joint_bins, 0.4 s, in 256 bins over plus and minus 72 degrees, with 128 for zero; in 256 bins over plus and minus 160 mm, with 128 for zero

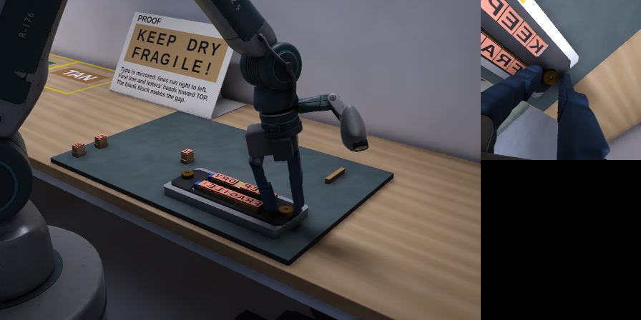R joints 26 19 122 -13 29 132, 454 -233 60, 11 -17 -98, 53 -82 20, 30. Torso joints 125. Base. Camera -260 -699 523, 70 58 -41, 64 -77 1

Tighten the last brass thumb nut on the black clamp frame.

135 128 128 163 126 23 86 128 128 128 128
